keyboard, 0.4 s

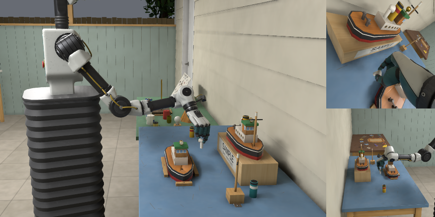R 179 497 1429, 0 100 -1, 60 0 -80, 5, tips 15 32 124, 16 60 125, 7 44 64, -10 41 57, -22 41 51. Base. Camera 577, 0 24 97, 100 -1 0

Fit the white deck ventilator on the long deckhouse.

> a12 r8 s10 q16 x5 middle 0 1 -1 ring 0 1 -1 little 0 1 -1
